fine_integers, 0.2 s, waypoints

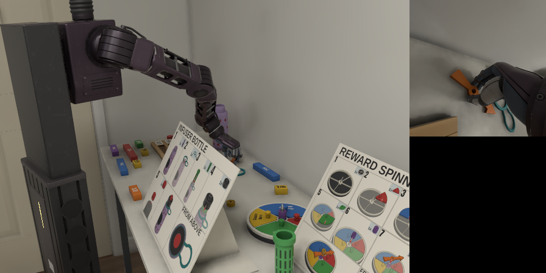R 546 -59 13, 0 0 -100, 58 -81 0, 20, tips 13 20 106, 20 52 106, 5 52 106, -9 34 55, -18 33 50. Base. Camera -424 -1174 596, 57 76 -31, 79 -62 -5
54641,-5940,1306,-29869,-9647,-65,2002,1265,1971,10570,2048,5245,10607,540,5222,10596,-865,3385,5544,-1799,3271,4998,0,0,0

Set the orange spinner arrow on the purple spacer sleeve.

54590,-5996,1169,-29905,-9648,-37,435,1365,3071,10270,1948,4845,10407,540,4922,10396,-865,3385,5244,-1799,3271,4798,-4,-20,-1
